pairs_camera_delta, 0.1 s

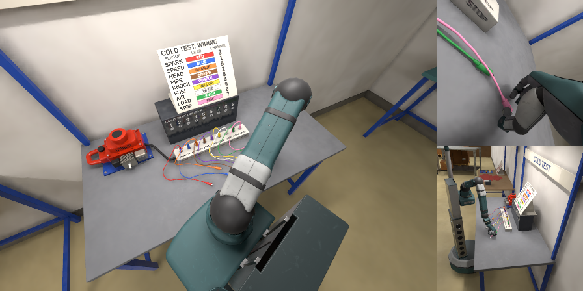R 327 27 1024, 32 59 74, 17 -81 56, 13, tips 17 27 107, 17 67 108, 7 43 74. Base. Head -46 54. Camera 850, 0 -59 -81

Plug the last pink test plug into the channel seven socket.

position x=+0 y=+7 z=+9 rotation rx=+0.0 ry=+0.2 rz=+0.0 thumb thumb_x=-1 thumb_y=-1 thumb_z=+0 index index_x=+0 index_y=+0 index_z=+0 middle middle_x=+0 middle_y=+0 middle_z=+0 | base forward=+0 left=+0 turn_left=+0.0 | head pan=+0.1 tilt=+0.0
